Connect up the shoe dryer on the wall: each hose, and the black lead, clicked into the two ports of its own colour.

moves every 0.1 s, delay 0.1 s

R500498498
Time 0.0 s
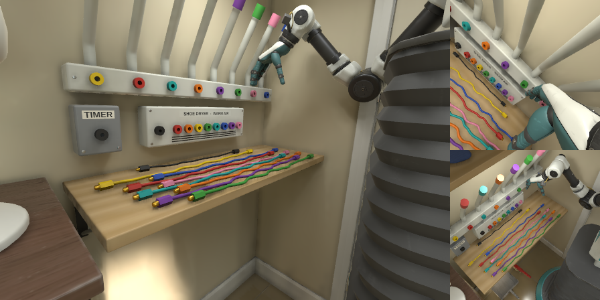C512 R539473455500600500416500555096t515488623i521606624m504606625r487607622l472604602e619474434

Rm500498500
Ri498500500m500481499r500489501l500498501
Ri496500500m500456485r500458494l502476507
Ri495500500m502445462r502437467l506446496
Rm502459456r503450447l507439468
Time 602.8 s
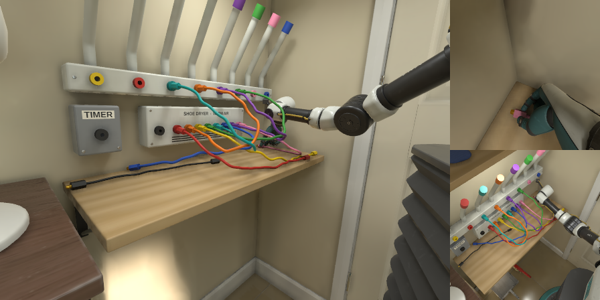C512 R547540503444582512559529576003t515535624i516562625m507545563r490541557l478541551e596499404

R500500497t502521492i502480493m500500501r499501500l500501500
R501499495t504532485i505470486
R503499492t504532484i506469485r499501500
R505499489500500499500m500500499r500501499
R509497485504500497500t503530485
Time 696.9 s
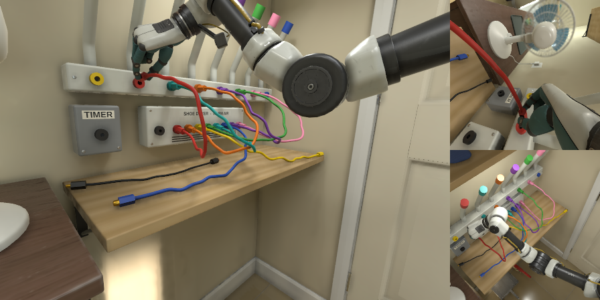C512 R451479385449571548431500428003t514535624i516560625m507545563r490543556l478542551e541488341

R502505505505499505500t506536482
hold
R501499500
hold
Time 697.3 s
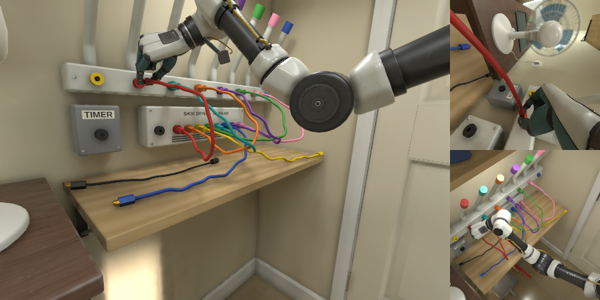C512 R451481388445566552432500427003t514535624i516560625m507545563r490543556l478542551e543491341

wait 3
R501498498
hold
hold
R500498499500501500500
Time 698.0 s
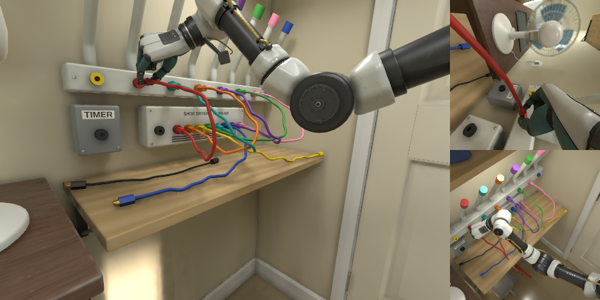C512 R451481388445566552432500427003t514535624i516560625m507545563r490543556l478542551e543491341

R498499500499502499500
R495499502t508536482
R493499504499502499500
R494498505
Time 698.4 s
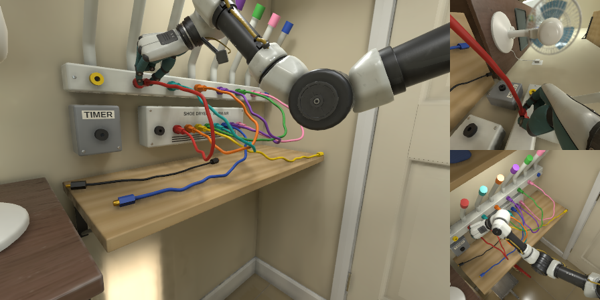C512 R450482389447567552430500428003t514535624i516560625m507545563r490543556l478542551e542489341

R495498504
hold
hold
hold
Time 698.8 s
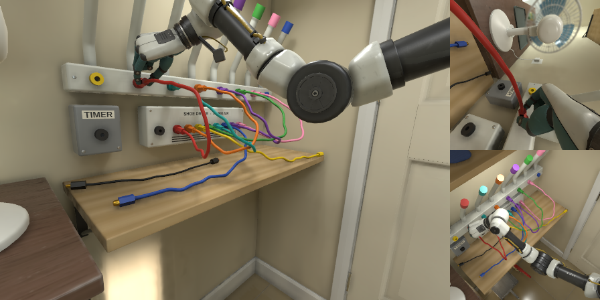C512 R449481389447567552430500429003t517535624i516560625m507545563r490543556l478542551e541488341

hold
hold
Rt502535482
hold
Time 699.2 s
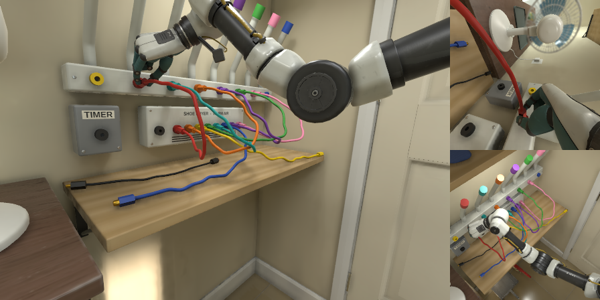C512 R449481389447567552430500429003t518535624i516560625m507545563r490543556l478542551e541488341

R501500500
R503500498
R504500499
R503497500
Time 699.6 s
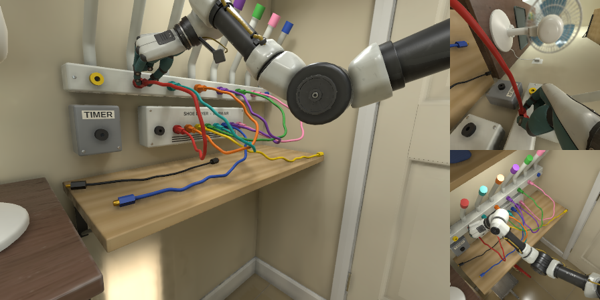C512 R449482389447567552430500429003t516535624i516560625m507545563r490543556l478542551e541489341

hold
R500496500
R498498501
R497498502
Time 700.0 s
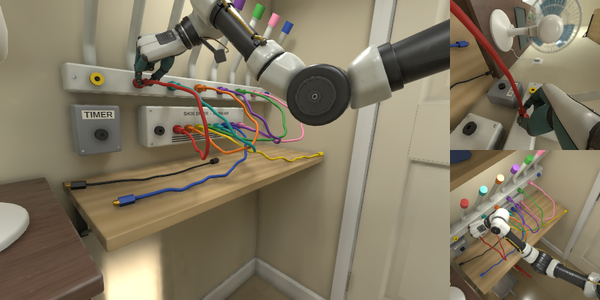C512 R449481390447567552430500429003t516535624i516560625m507545563r490543556l478542551e541488341

hold
hold
R498499502
hold
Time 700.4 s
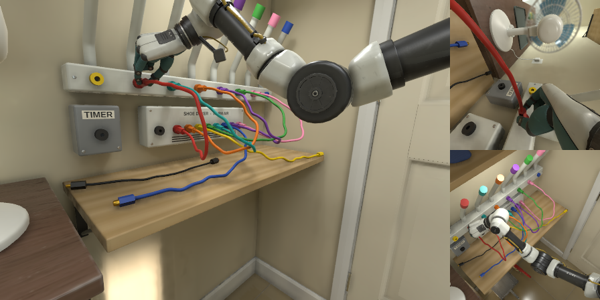C512 R449481390447567552430500429002t517535624i516560625m507545563r490543556l478542551e541488341

Rt501535483
R500499501
R501499500
R503499498
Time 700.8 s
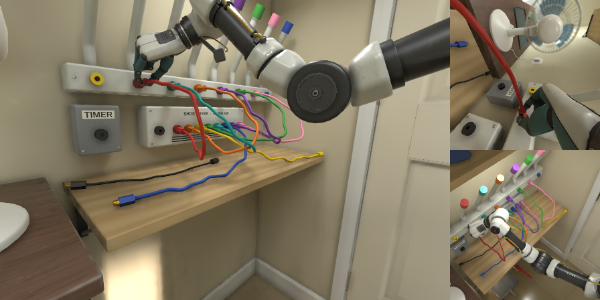C512 R449481389447567552430500429003t517535624i516560625m507545563r490543556l478542551e541488341

R503499497
R503498497
hold
hold
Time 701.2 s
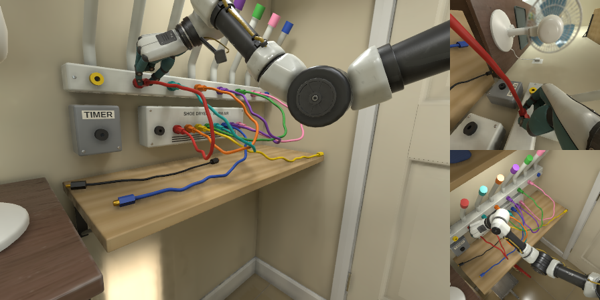C512 R450481389447567552430500429002t510535624i516560625m507545563r490543556l478542551e542489341

hold
Rt510535483i507466482
hold
hold
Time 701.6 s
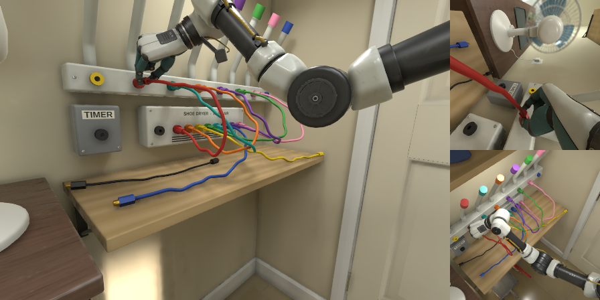C512 R450481389447567552430500429002t508536623i516560625m507545563r490543556l478542551e542489341

R500498497t513532486i506470485
R500498496t513529487i505472487
Rt512528488i504474488
Rt511527489i505475489
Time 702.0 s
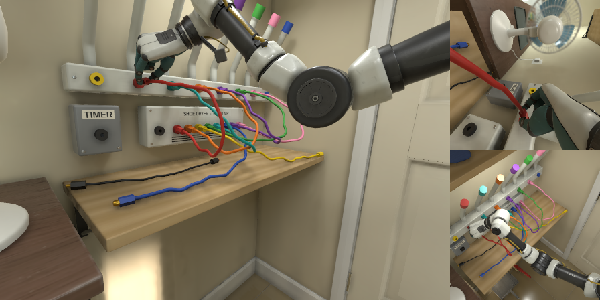C512 R450481388447567552430500429003t512535624i517560625m507545563r490543556l478542551e542489341

Rt509526489i503476489
Rt508526490i503476490
Rt507525490i504477491
Ri502477490
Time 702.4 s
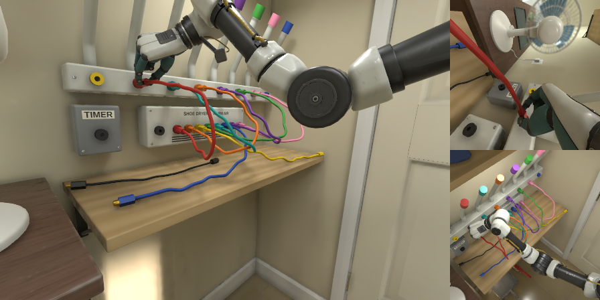C512 R450481388447567552430500429003t514534624i516560625m507545563r490543556l478542551e542489341

hold
Ri504478491
Rt504524491
hold
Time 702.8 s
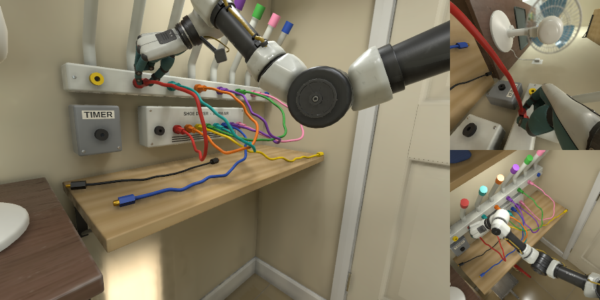C512 R450481388447567552430500429003t516534624i516560625m507545563r490543556l478542551e542489341

hold
hold
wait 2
R499498497t504528488i505474489
R498498496t504529487i505473488
